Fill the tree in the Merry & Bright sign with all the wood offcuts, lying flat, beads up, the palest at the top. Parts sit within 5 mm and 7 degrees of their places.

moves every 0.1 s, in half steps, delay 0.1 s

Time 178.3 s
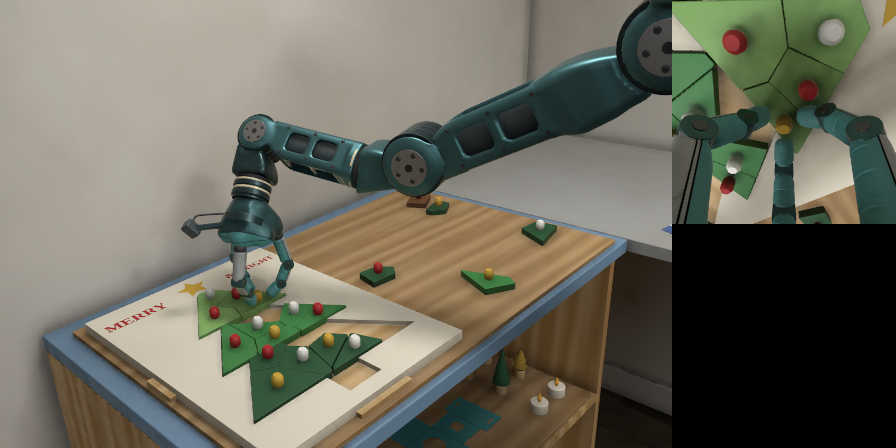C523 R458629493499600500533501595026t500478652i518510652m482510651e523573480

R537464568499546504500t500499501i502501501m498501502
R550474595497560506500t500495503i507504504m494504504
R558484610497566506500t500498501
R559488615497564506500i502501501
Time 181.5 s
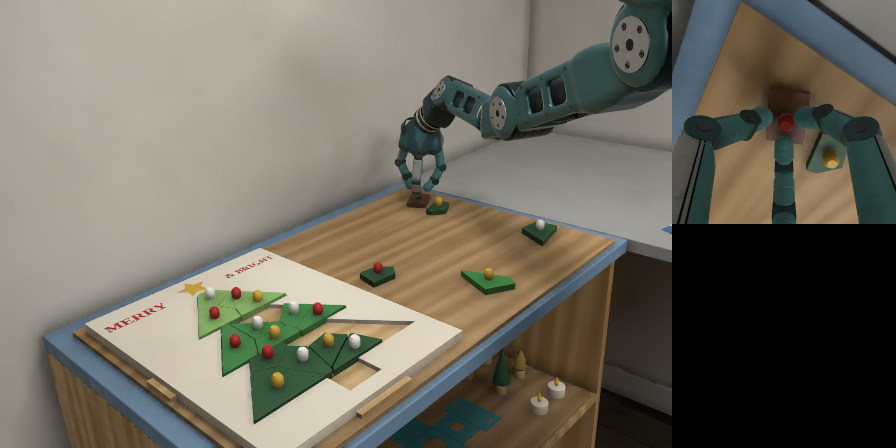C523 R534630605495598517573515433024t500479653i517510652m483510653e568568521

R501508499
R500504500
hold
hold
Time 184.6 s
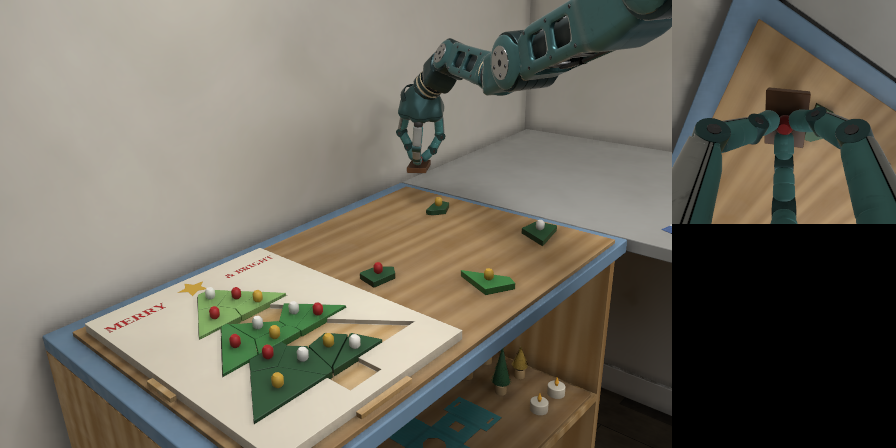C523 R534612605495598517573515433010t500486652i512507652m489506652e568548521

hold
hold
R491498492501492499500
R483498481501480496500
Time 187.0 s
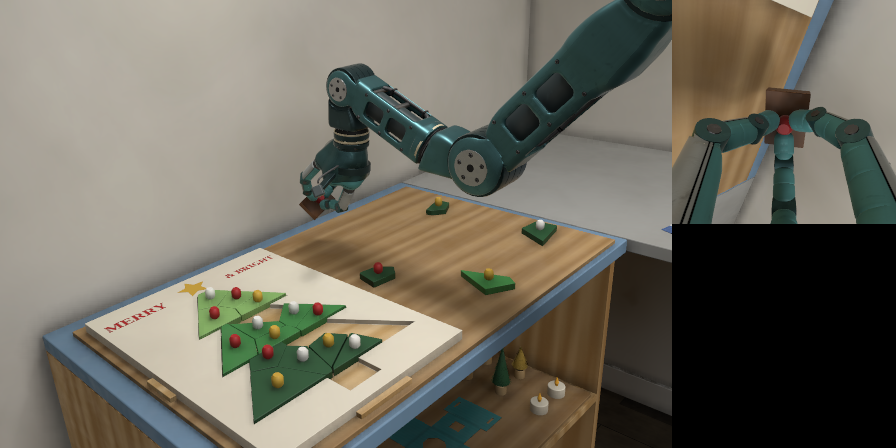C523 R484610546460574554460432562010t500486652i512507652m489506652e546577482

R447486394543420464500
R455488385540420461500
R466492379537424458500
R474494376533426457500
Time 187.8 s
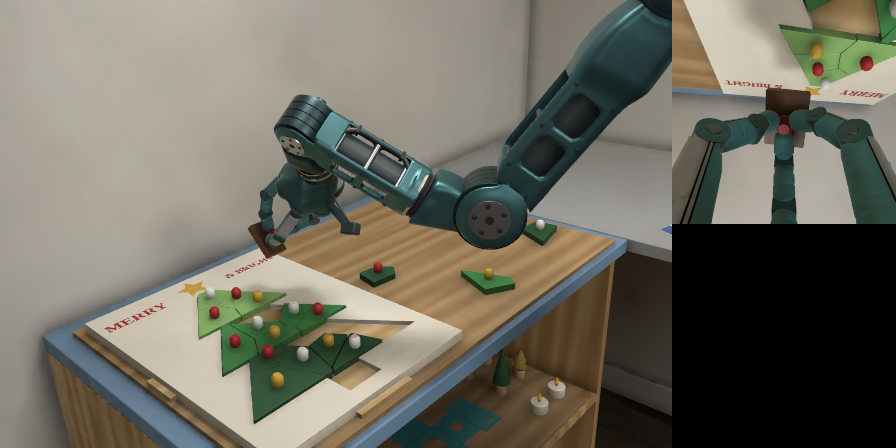C523 R467606499446576536420467450010t500486652i512507652m489506652e543584454

R527514376519432454500
R537516380517432453500
R550520384513432452500
R557524388509430450500
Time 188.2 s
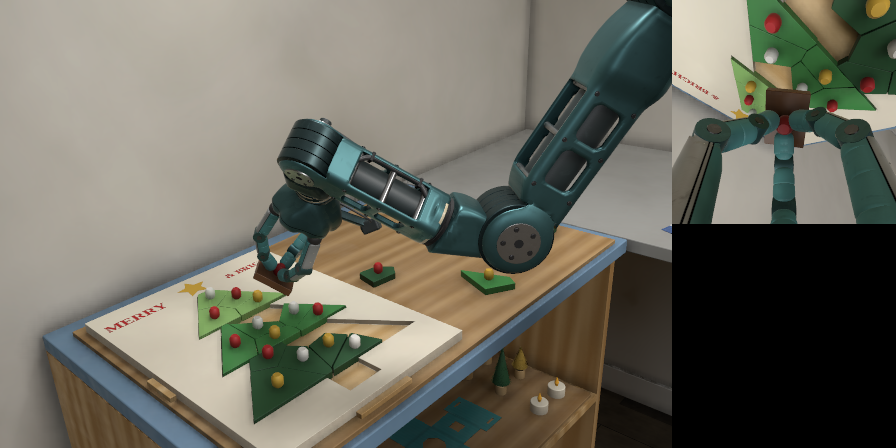C523 R473609469460588523455503411010t500486652i512507652m489506652e547587443

R565530397507430446500
R570534409507430446500
R568538429505440452500
R557538452505452460500
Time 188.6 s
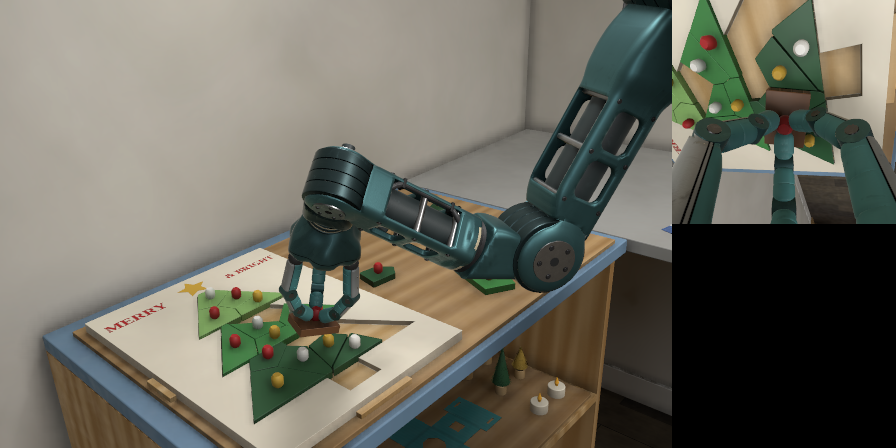C523 R487615447485598515507517402010t500486652i512507652m489506652e554590436

R538534478504468473500
R518530498504484484500
R507518504503494494500
hold
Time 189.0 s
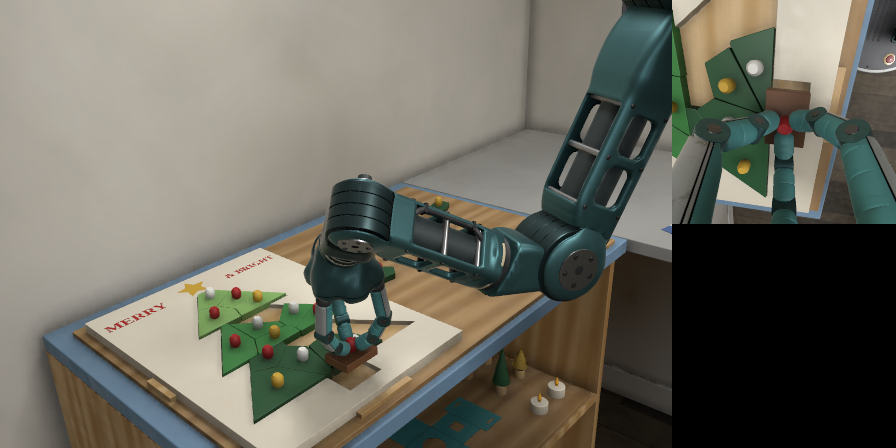C523 R496622441502598517535515408010t500486652i512507652m489506652e559592435

hold
R500500500
R499504501499502501500
R499510501
R500512500499502501500
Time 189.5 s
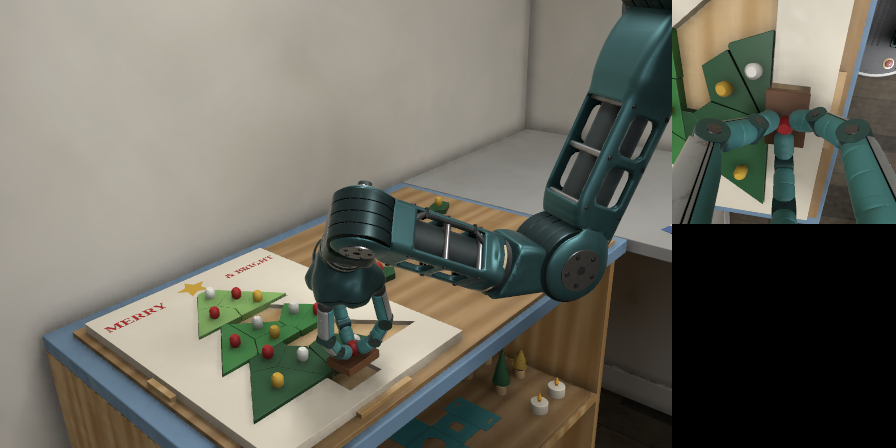C523 R496623441502598518535516408010t500486652i512507652m489506652e559592435

R500512500
R500512500
R500512500
R500512500
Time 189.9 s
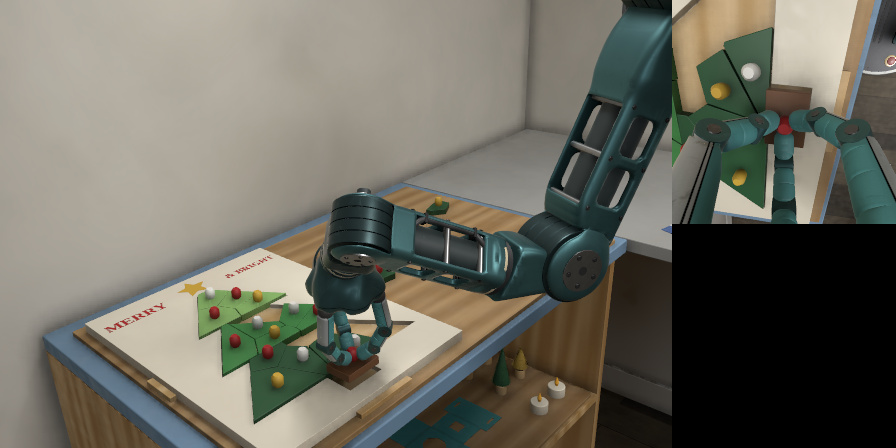C523 R496626442502599517534515407010t500486652i512507652m489506652e560592436

R500510500
R500510500
R500510500
R500510500
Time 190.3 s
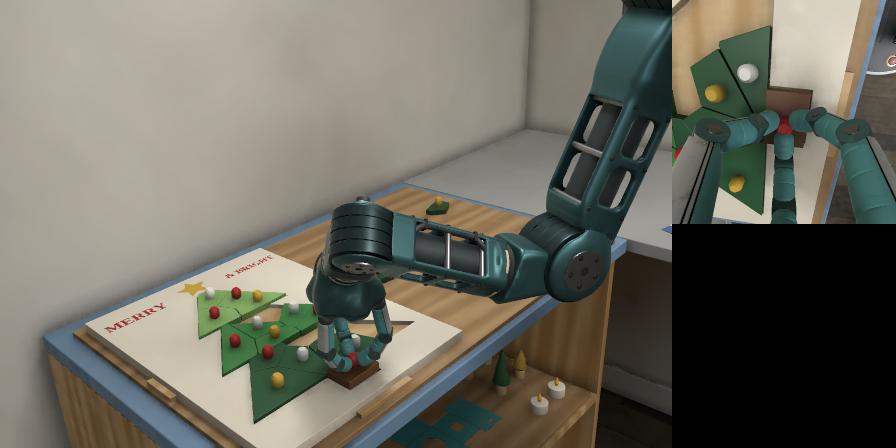C523 R496628442502599517534515407010t500486652i512507652m489506652e561592436

hold
hold
hold
Rt500506497i492495496m508495496
Rt500499500i499500500m501500500
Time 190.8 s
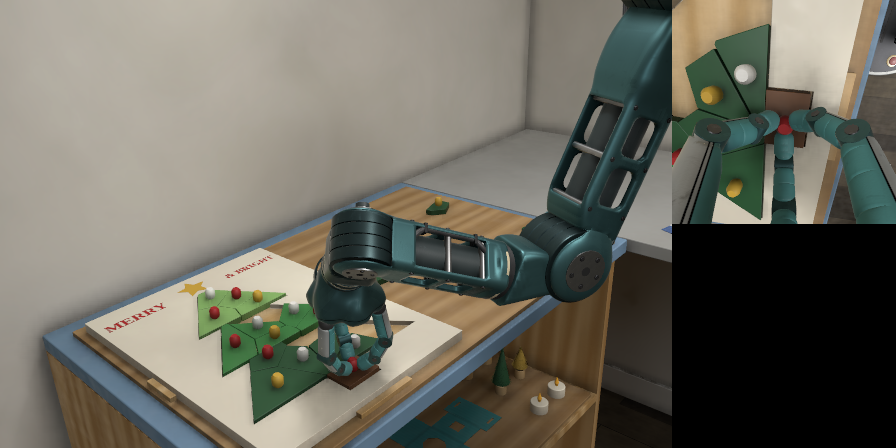C523 R496630442502599517534515407010t500486652i512507652m489506652e561593436

Ri501500500m499500500
Rt500499500i501501500m499501500
Rt500498499i502501499m498501499
Ri502501499m498501499
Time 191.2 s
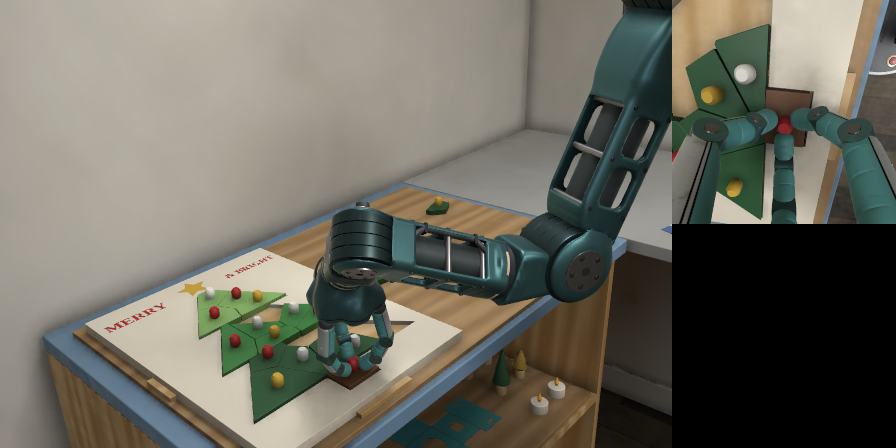C523 R496629442502599517534515407015t500484652i514508652m487507653e561593436

Rt500496500i503502500m497502500
Rm496502500
hold
Rm498501500
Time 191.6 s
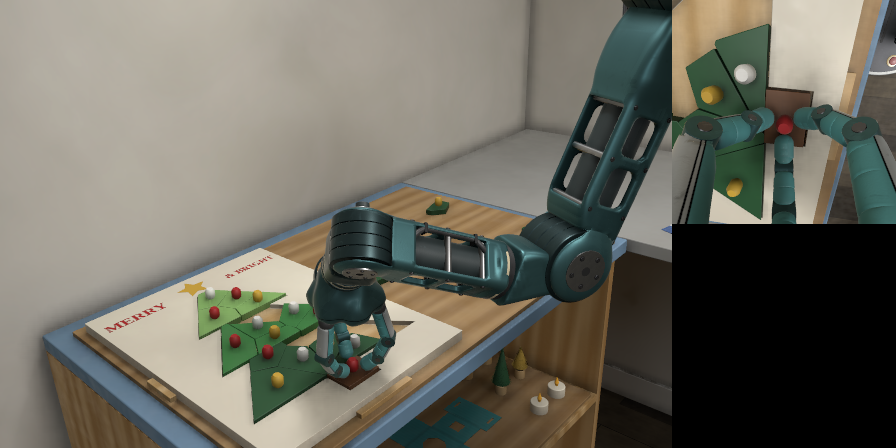C523 R496629442502599517534515407022t500480652i517510652m484509652e561592436

R500492500
R500478500
R509466514500504500500
R525460538500510503500t500499500
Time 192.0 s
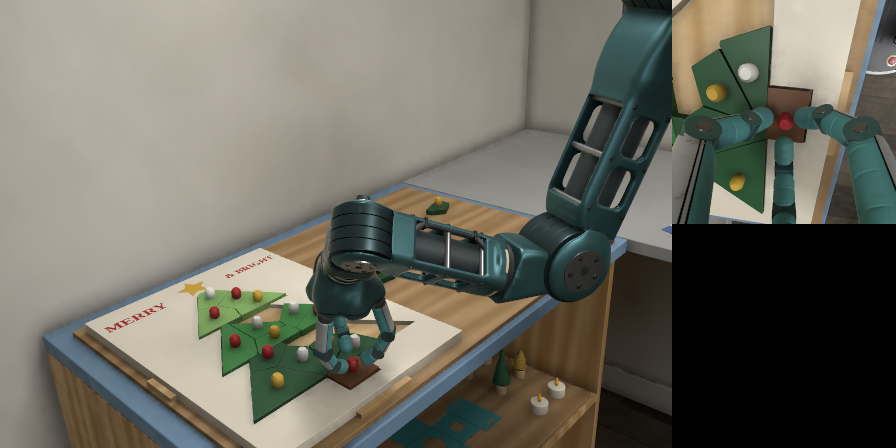C523 R496627442502599517534515407023t500480652i517510652m483510652e560592436

R543462568500518506500
R557470596499526507500
R569478610500530506500
R575484613502532507500
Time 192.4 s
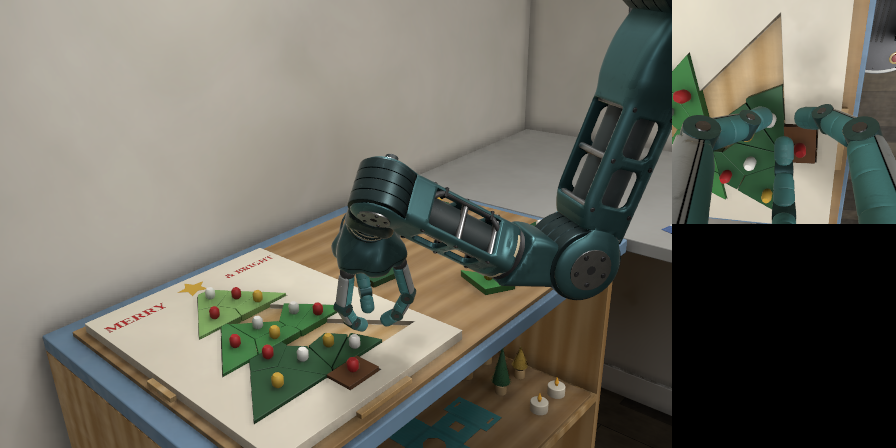C523 R505619457500599516520516403024t500479652i517510652m483510652e565594441

R579490608502536504500
R583494607500538503500
R589496604499540501500
R594498601497540500500
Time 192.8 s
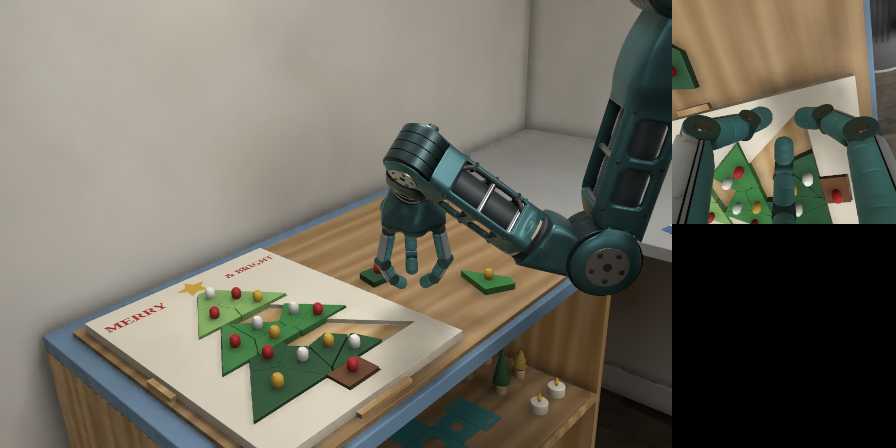C523 R522617480500599515494515401024t500479652i517510652m483510652e575597447

R596500597496544499500
R597500595496546499500
R598502594494548500500
R600504595494550500500
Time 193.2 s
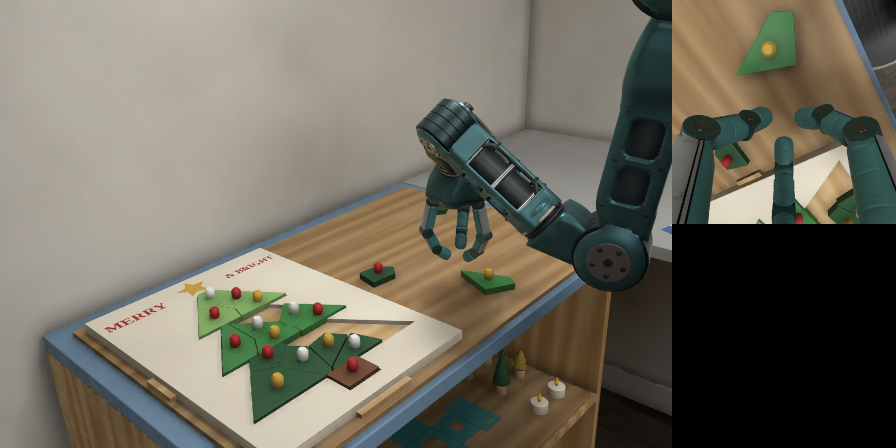C523 R542617499504599510464511407024t500479652i517510652m483510652e581598450

R597506598494550500500
R594506601494552500500
R590506605494552503500
R587508608497552503500
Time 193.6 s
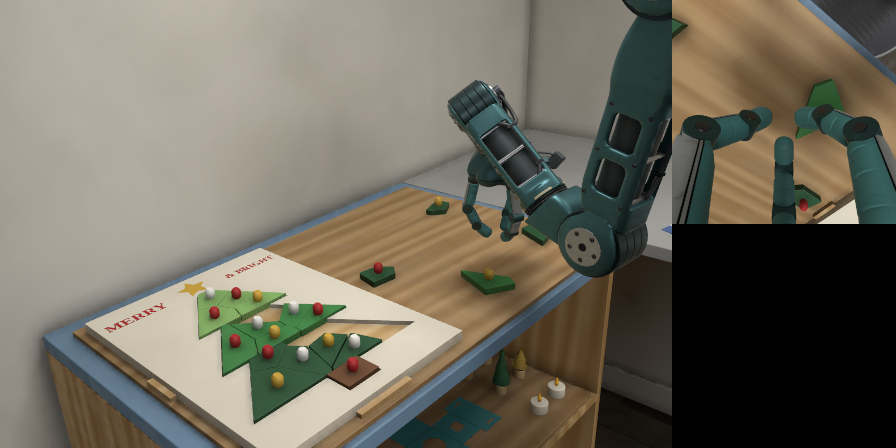C523 R562618519505600503433505426024t500479652i517510652m483510652e580597458

R585510608499552504500
R580510610500550503500
R575512604502546504500
R562514592502540504500
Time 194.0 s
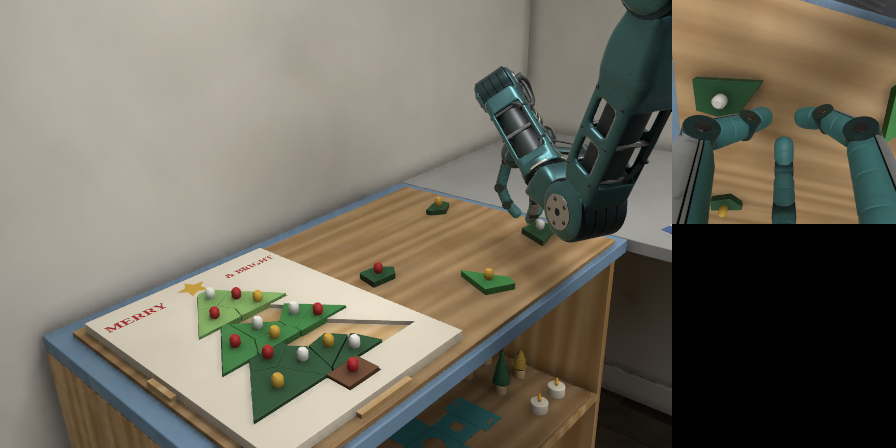C523 R579620541502600499411501455024t500479652i517510652m483510652e580593475

R544516570501532501500
R528516546503520500500
R513514524503510500500
hold
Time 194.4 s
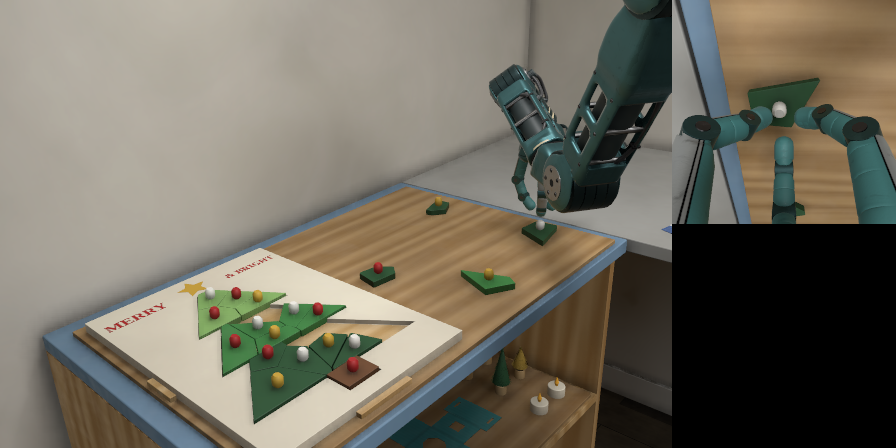C523 R587623553500600500404500472024t500479652i517510652m483510652e582587487

R500500503
hold
hold
R500514500
R499526501
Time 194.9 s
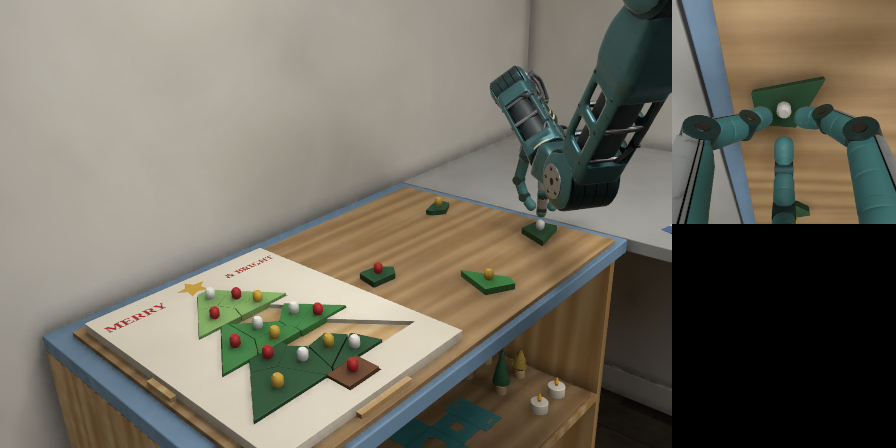C523 R588624555500600500403500474024t500479652i517510652m483510652e582587488

R497534500
R497532500
R500526500
R500516500
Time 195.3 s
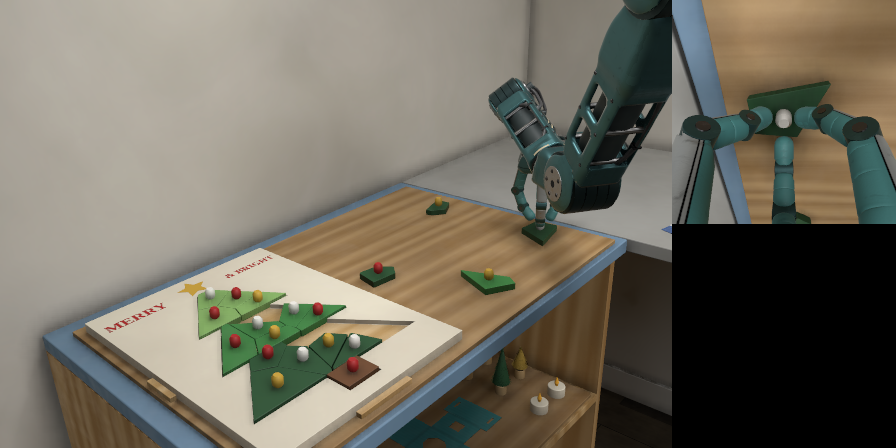C523 R588630555500600500403500474024t500479652i517510652m483510652e582587487

R501508499
hold
hold
hold
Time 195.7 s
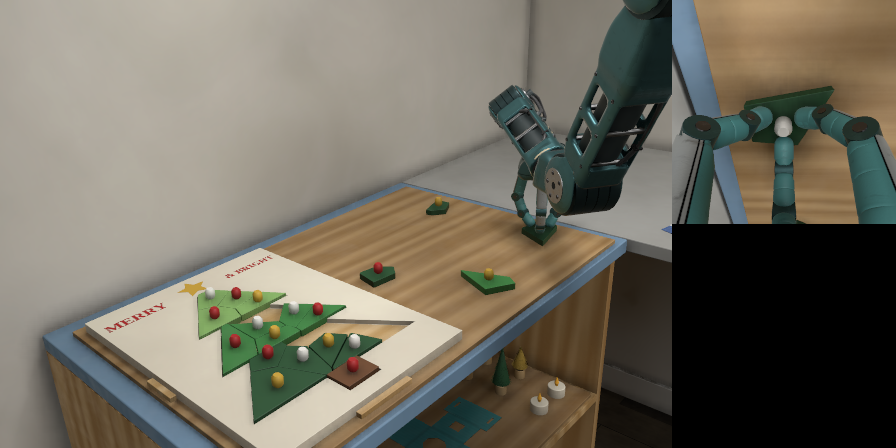C523 R588632555500600500403500474024t500479652i517510652m483510652e582588486

Rt500504500i497498500m503498500
hold
Rt500504500i496498500m504498500
Rt500504500i496498500m504498500
Rt500504500i496498500m504498500
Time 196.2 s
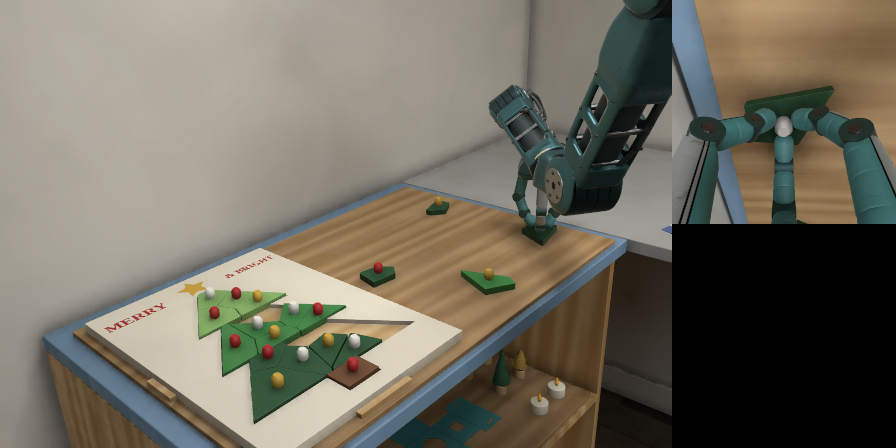C523 R588632555500600500403500474016t500483652i514508652m486508652e582588486

Rt500504500i496498500m504498500
Rt500502499i497498498m503498498
Rt500507496i491495494m509495494
Rt500511493i485491490m515492490
Rt500512494i484491491m515491491
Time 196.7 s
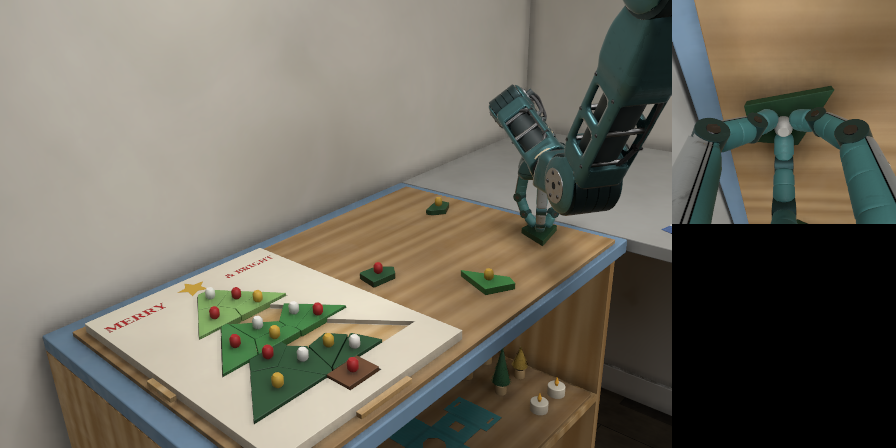C523 R588632555500600500403500474012t500485652i512507652m488507652e582588486

R500492500
R500478500
R496458496500496500500
R486440486500488500500
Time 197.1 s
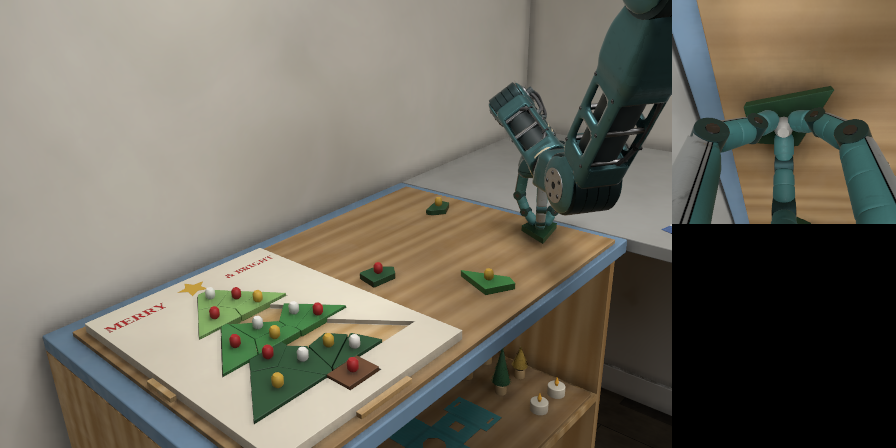C523 R588630555500600500403500474010t500486652i511507652m489507651e582588487

R462436467500470500500
R434444442500446500500
R413458423500430500500
R406470416499426499500
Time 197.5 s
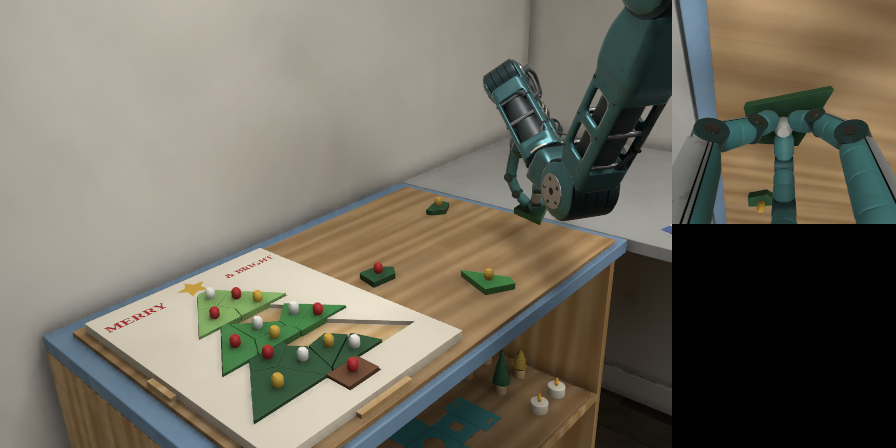C523 R580618548500600501411500454010t500486652i511507652m489507651e580590482

R405480415497428500500
R403486413499430501500
R403492413499434501500
R403494410499434501500
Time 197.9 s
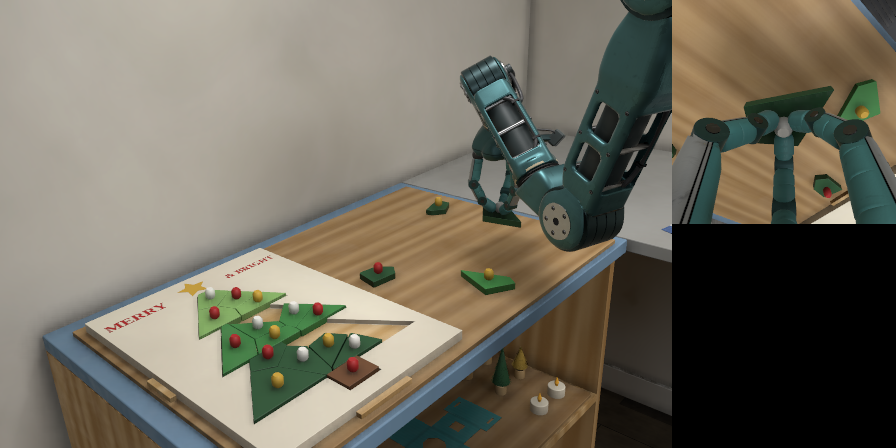C523 R563613533500600500441501419010t500486652i511507652m489507651e577594469

R405498409499436501500
R406500407499438501500
R404504406499440501500
R409506405499442501500
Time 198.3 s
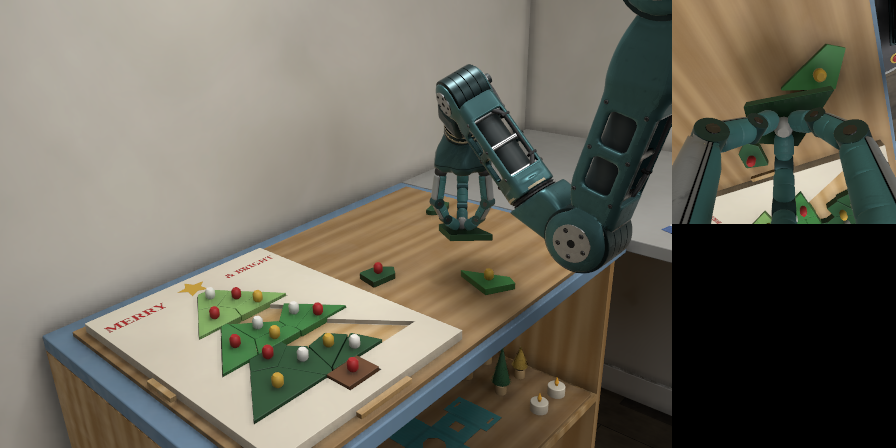C523 R544612514500600501483501401010t500486652i511507652m489507651e576596459

R410510403499442501500
R413512400497444500500
R414516399497446500500
R417520399499446501500
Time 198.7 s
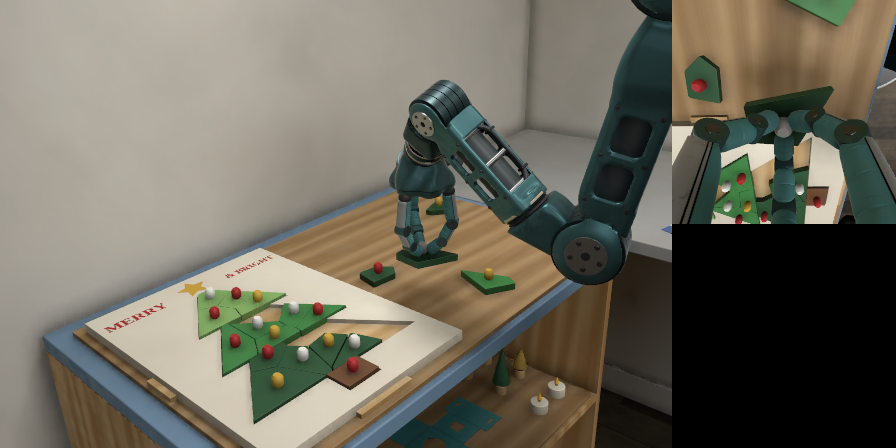C523 R523614492501600501530501405010t500486652i511507652m489507651e575597453

R429526407497452503500
R443532421497460503500
R461536446499474501500
R480536472497486500500
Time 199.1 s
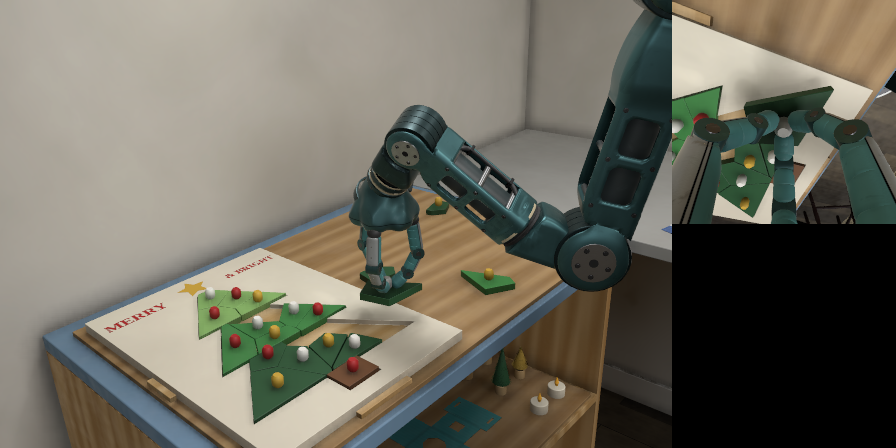C523 R508618473500600501560501420010t500486652i511507652m489507651e574597449

R493526493
R499512501499500501500
hold
hold
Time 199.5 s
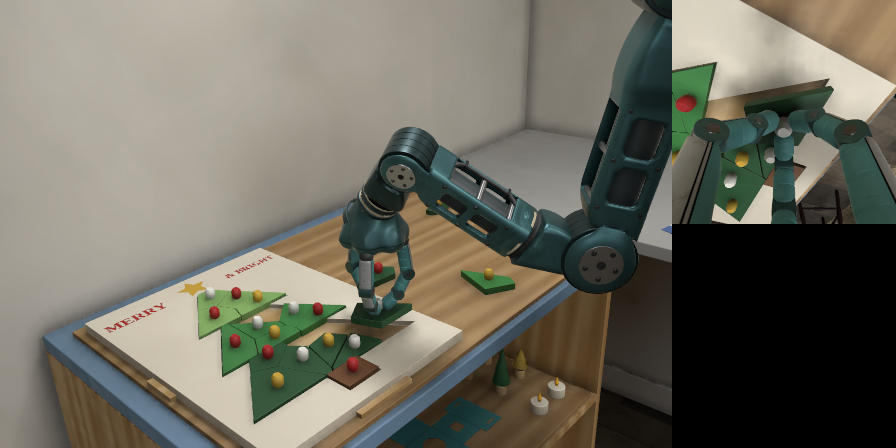C523 R506624469500600500565500424010t500486652i511507652m489507651e575597448

hold
R500502500
R501508499501502499500
R501512499503502497500
R499512499
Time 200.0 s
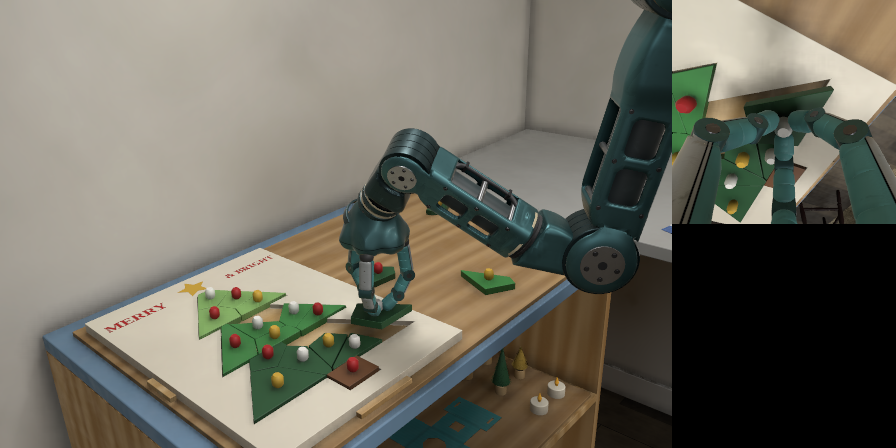C523 R506624469500600500565500424010t500486652i511507652m489507651e575597448

R500510500
R500512500
R500512500i486491491m513491492
R501512501
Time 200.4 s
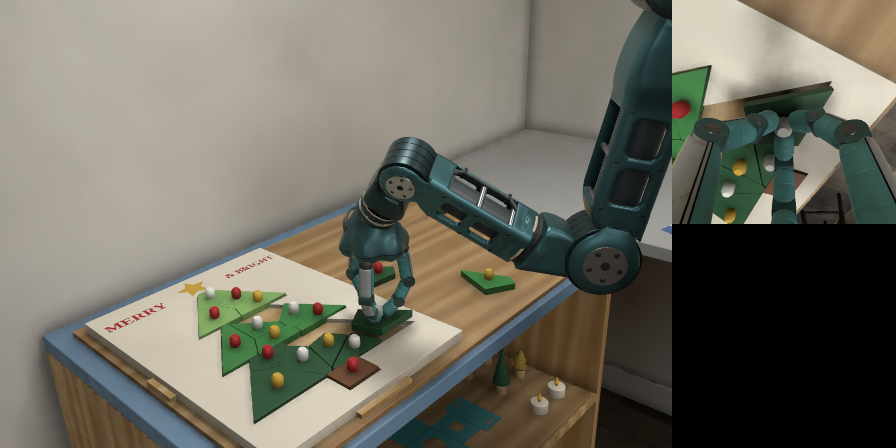C523 R506627469501600501564500424010t500486652i511507652m489507651e576597448

R501510501
R503510500
R501510499
R501508499
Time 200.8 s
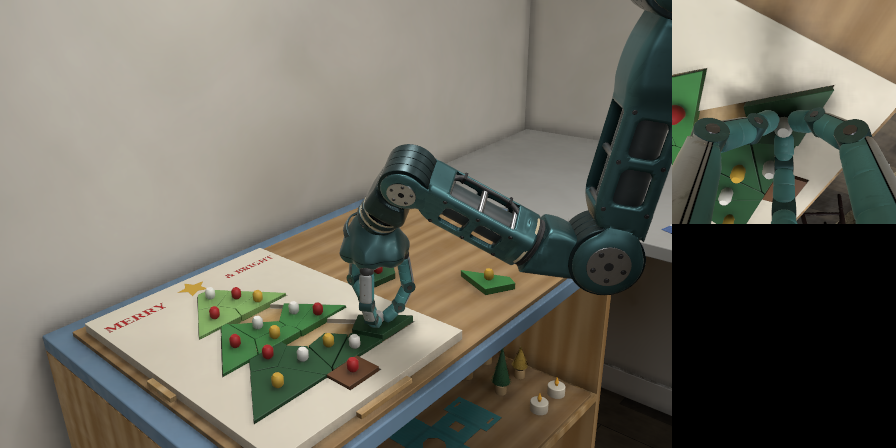C523 R506629469501600501565500424010t500486652i511507652m489507651e577597448

R500504500
hold
hold
Rt500509495i488492493m511493494
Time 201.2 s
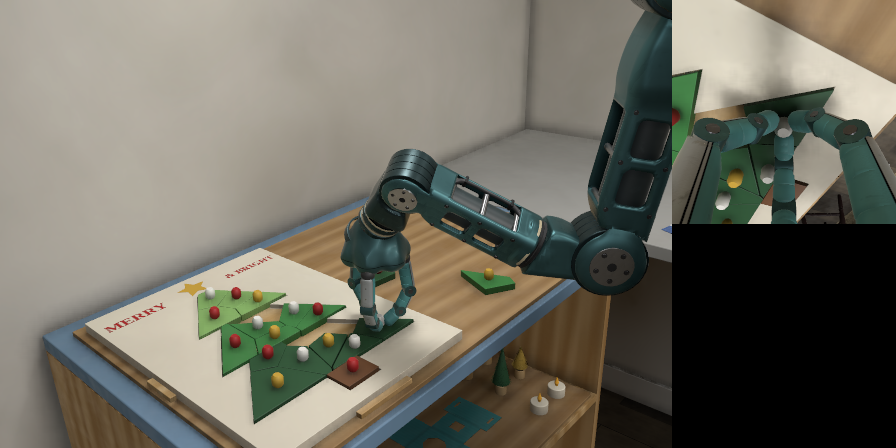C523 R506630469501600501564500424010t500486652i511507652m489507651e578597447

Rt500504499i495497498m504497498
Rt500499500i501500500m499500500
Rt500499500
Rt500498500i501501500m499501500
Rt500498500i502501500m498501500
Rt500497500i503502500m497502500
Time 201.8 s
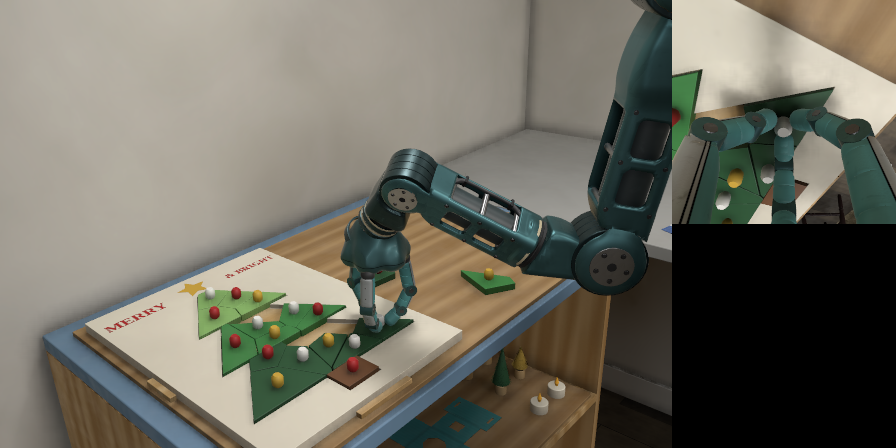C523 R506630469501600501564500424015t500483652i513508652m487508652e578597447

hold
Rt500498500i503502500m497501500
hold
R500498500t500499500
R500486500t500499500m499501500
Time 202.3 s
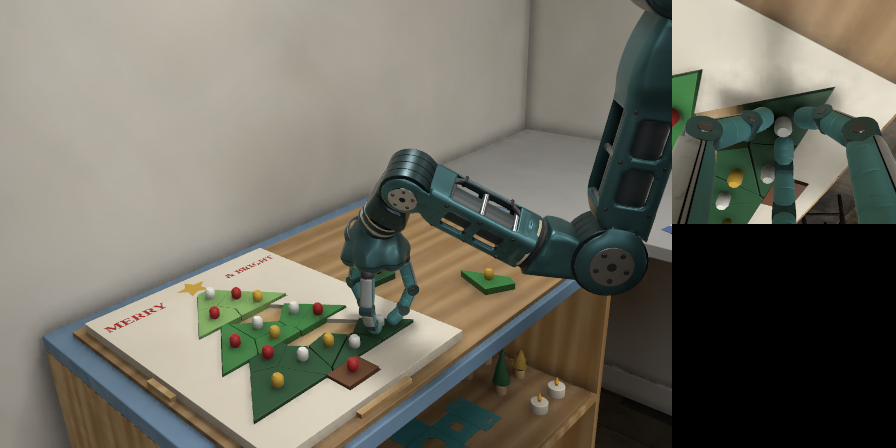C523 R506630469501600501564500424023t500480652i517510652m483510652e578597447

R500474503
R506464525500502500500
R515462553501506499500
R525468587501510499500
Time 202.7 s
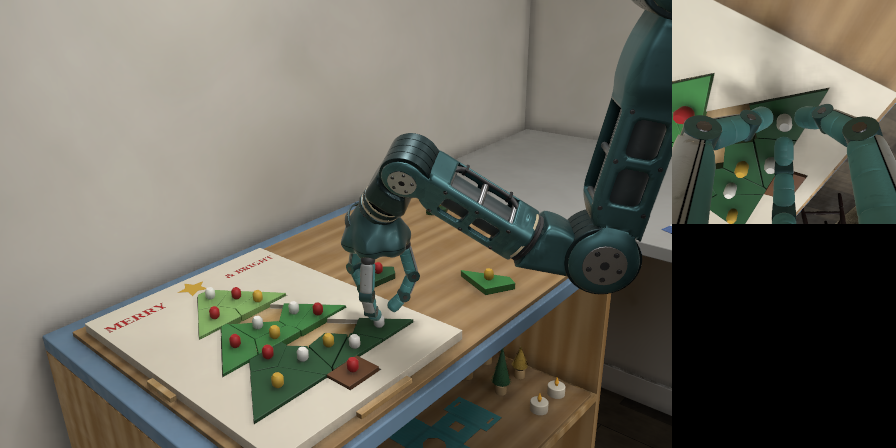C523 R507625473501600501564500423024t500480652i517510652m482510652e576597448

R529478611503514500500
R534486624504516498500
R536490628504516498500
R536492628503514497500
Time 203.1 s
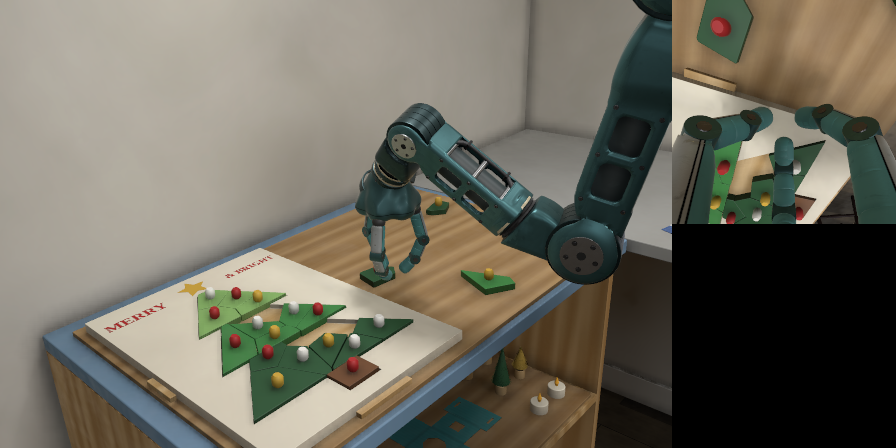C523 R513620495502600503556501417024t500480652i517510652m482510652e574596453

R537494626503514497500
R537494626504514498500
R538496628504516498500
R538496628504516498500
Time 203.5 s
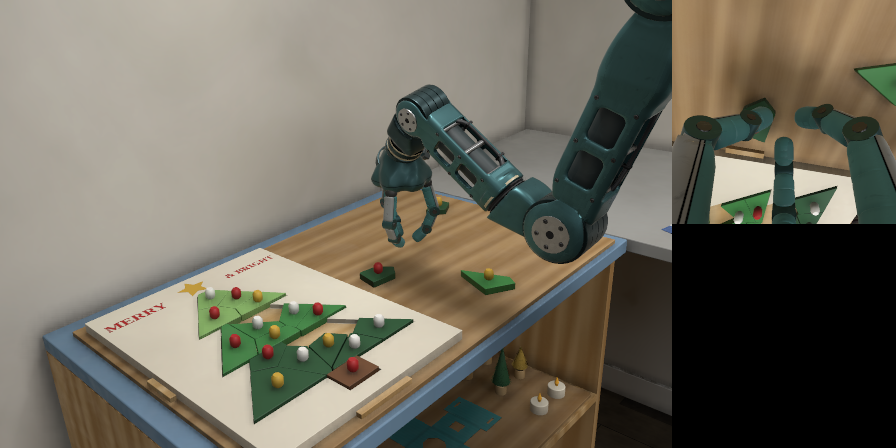C523 R521619522503600504547502412024t500480652i517510652m482510652e570594463

R537498626504516498500
R537498626504516498500
R537500626506518500500
R537502626504518501500
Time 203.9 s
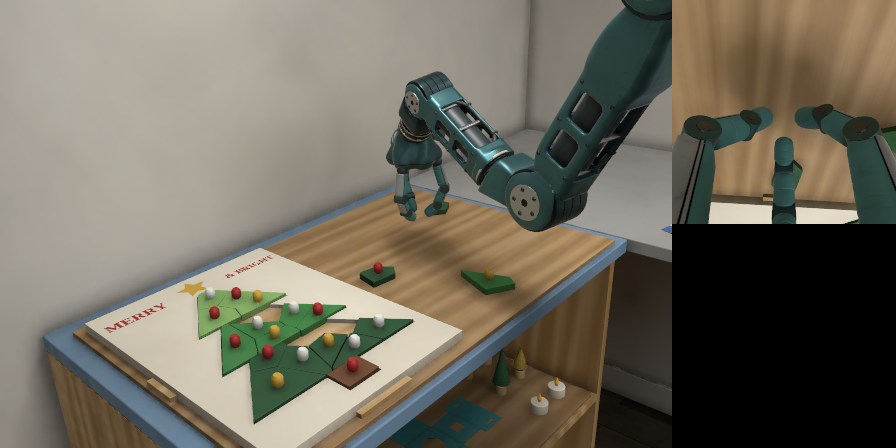C523 R528619545505600504537502407024t500479652i517510652m482510652e567589478

R538504625504516498500
R540506624504514496500
R540508621504514496500
R535510608506512497500
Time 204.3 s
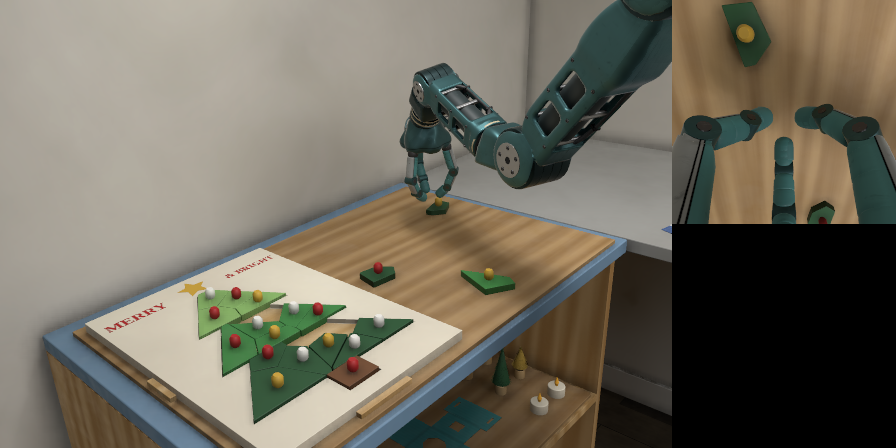C523 R536620572507600505526503404024t500479652i517510652m482510652e566579494

R528512590504510498500
R517516560
R509514534503504500500
R502512513
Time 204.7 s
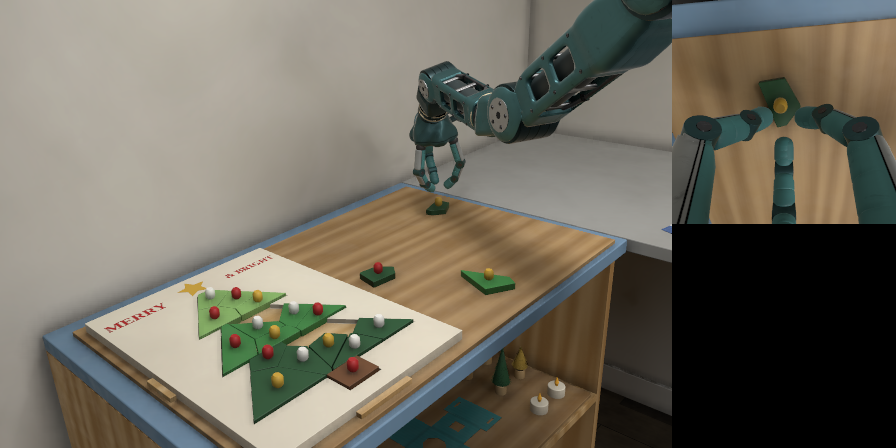C523 R543623592509599506519504402024t500479652i517510652m482510652e565566509

R499504504
hold
hold
hold
hold
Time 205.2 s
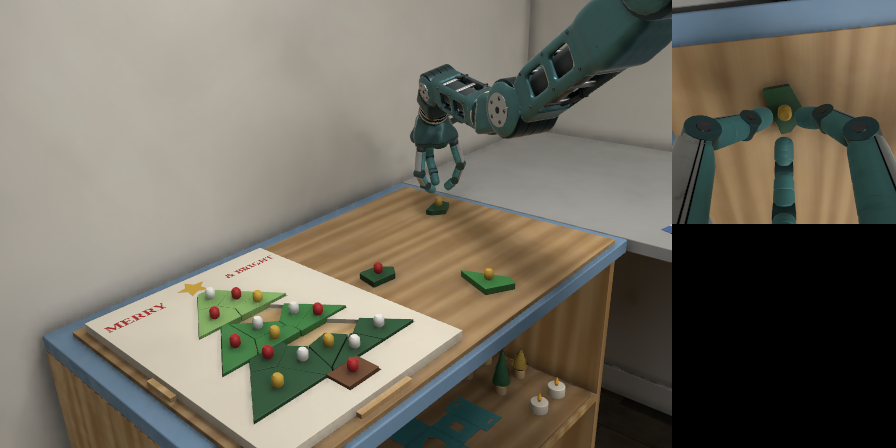C523 R544623593509599507518505402024t500479652i517510652m482510652e565564510

R500512497
R500526497
R500534497
R500532500
R500524500
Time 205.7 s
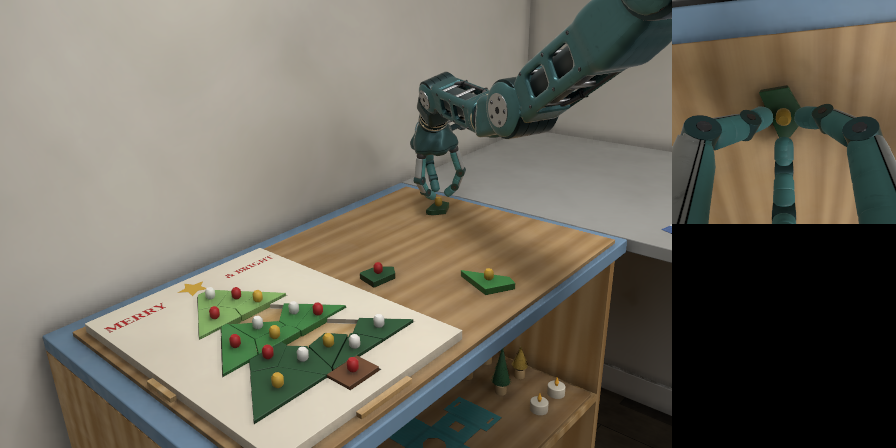C523 R543628592509599507518505402024t500479652i517510652m482510652e565564510

R500516500
R500508500500498500500
hold
hold
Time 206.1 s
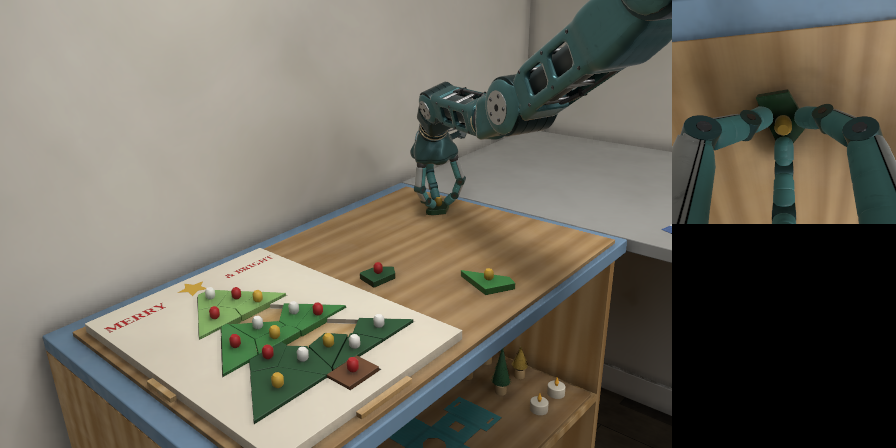C523 R544632592509599507518505402024t500479652i517510652m482510652e565563510

Rt500502500i498499500m501499500
Rt500504500i496498500m503498500
Rt500504500
Rt500504500i496498500m503498500
Rt500504500i496498500m503498500
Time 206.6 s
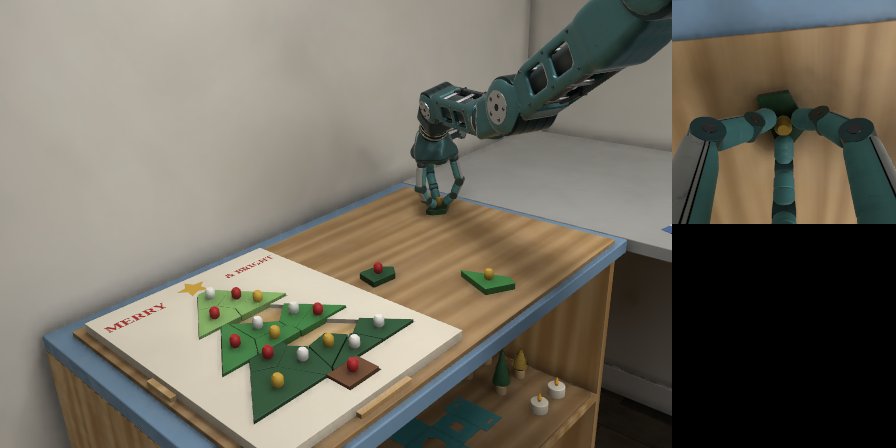C523 R544632592509599507519505402017t500483652i514508652m485509652e565563510

Rt500504500i496498500m503498500
Rt500499500i499500500m504498500
Rt500503498i495497497m504498498
Rt500508496i489494494m509495495
Rt500510496i488493493m510494494
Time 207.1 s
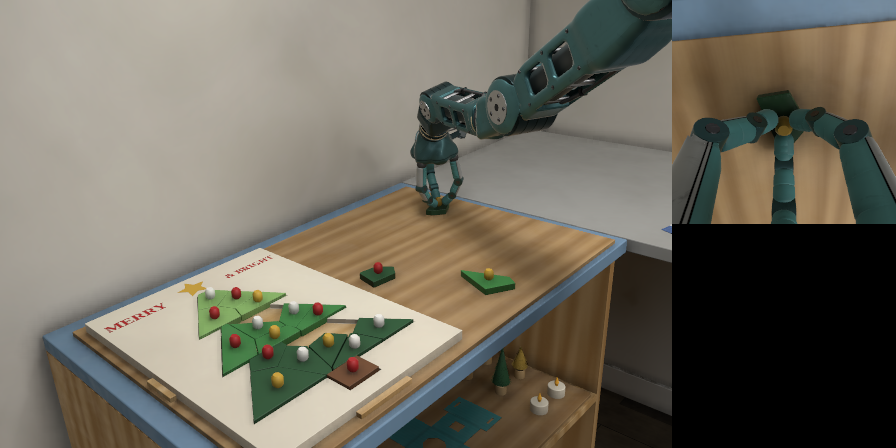C523 R544632592509599507519505402013t500485652i512507653m487507652e565563510

R500498500t500509496
R500486500
R497470497
R493452487
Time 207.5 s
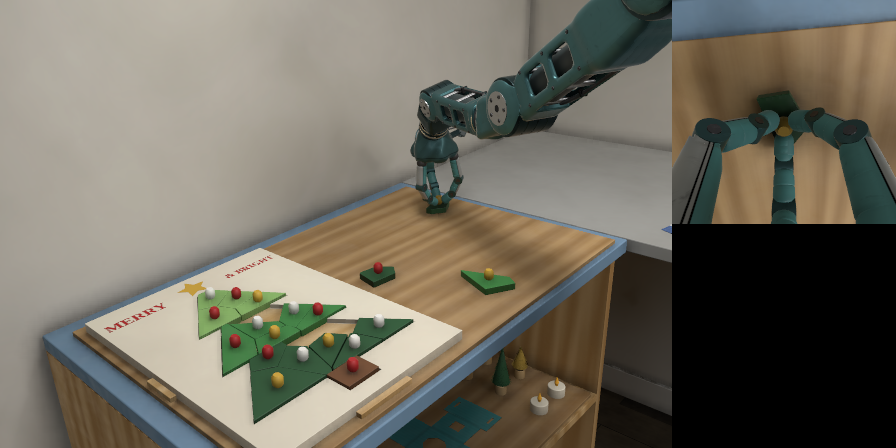C523 R544630592509599507519505402011t500486652i512507652m488507652e565564510

R484440471500502500500
R467444439500504500500t500509496i488493493m511494494
R454458409500506500500t500510495i487492492m512493493
R445472390499506499500t500511494i485491491m514492491
